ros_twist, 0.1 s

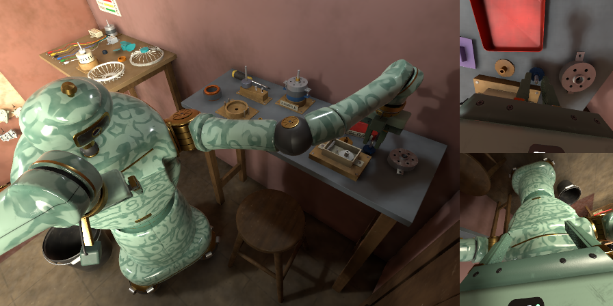R 367 3 202, -52 0 -86, -1 -100 0, 110. L 460 703 42, 0 1 -100, 95 32 0, 22. Base. Camera 738 112 610, -62 28 -73, 50 86 -10

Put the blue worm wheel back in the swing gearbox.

right_twist: {linear: {x: 0.000, y: 0.000, z: 0.000}, angular: {x: 0.00, y: 0.00, z: 0.00}}
right_gripper: {position: 0.110}
left_twist: {linear: {x: 0.002, y: -0.007, z: 0.002}, angular: {x: 0.00, y: 0.00, z: 0.00}}
left_gripper: {position: 0.000}
cmd_vel: {linear: {x: 0.000, y: 0.000}, angular: {z: 0.00}}
